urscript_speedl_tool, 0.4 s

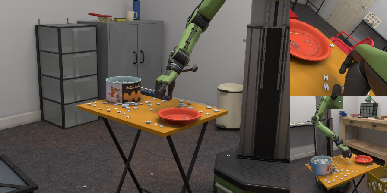R 83 403 1547, -16 98 -15, -55 -22 -81, 15, tips 18 26 107, 17 68 108, 7 43 74, -10 40 66. Base. Camera 444, 0 24 97, 100 -1 0

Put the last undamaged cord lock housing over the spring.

speedl(in_tool([0.030, -0.006, 0.001, 0.37, 0.19, 1.10]), a=5)
rq_move(216)
set_thumb([0.000, 0.000, 0.000])
set_index([0.000, 0.000, 0.000])
set_middle([0.000, 0.000, 0.000])
set_ring([0.000, 0.000, 0.000])
set_base([0.000, 0.000, 0.000])
